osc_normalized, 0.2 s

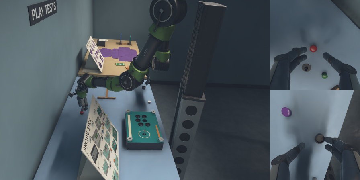R 211 -508 55, 1 1 -100, -89 -46 -1, 52, tips 0 -35 145, 12 34 147, -12 34 147. L 563 -15 49, 0 0 -100, 71 -71 0, 42, tips 0 30 145, 12 -29 146, -12 -29 146. Base. Camera 81 1106 820, 10 -88 -46, -98 -16 8

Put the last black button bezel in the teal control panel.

[-0.023, -0.023, -0.007, 0.001, -0.001, -0.018, 0.16, 0.000, 0.000, 0.000, 0.000, 0.000, 0.000, 0.000, 0.000, 0.000, 0.003, 0.000, 0.000, 0.000, 0.000, 0.000, 0.33, 0.000, 0.000, 0.000, 0.000, 0.000, 0.000, 0.000, 0.000, 0.000, 0.000, 0.000, 0.000]
